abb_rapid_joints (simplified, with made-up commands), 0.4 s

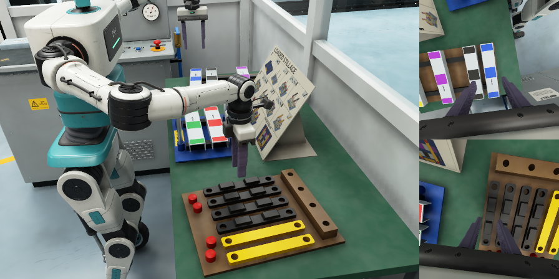R joints 86 47 -96 86 -92 82 26, 516 -284 904, -1 0 -100, 23 -97 0, 41. L joints 96 84 -83 105 94 -102 -68, 379 460 1038, 0 0 -100, -100 -1 0, 68. Torso joints 399. Base. Camera 440 -1099 1539, -1 84 -55, 100 -2 -4
T_ROB_R: MoveAbsJ [86.5,47.2,-95.7,85.9,-91.5,81.8,25.7], v10, fine, tool0;
T_ROB_R: g_MoveTo 41.1;
T_ROB_L: MoveAbsJ [96.3,84.3,-83.3,105.1,94.1,-102.4,-68.0], v10, fine, tool0;
T_ROB_L: g_MoveTo 67.7;
Set_torso [398.8];
Set_base [0.0,0.0,0.0];

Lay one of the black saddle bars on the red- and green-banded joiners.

T_ROB_R: MoveAbsJ [82.7,46.3,-96.7,83.9,-93.6,77.8,25.1], v100, fine, tool0;
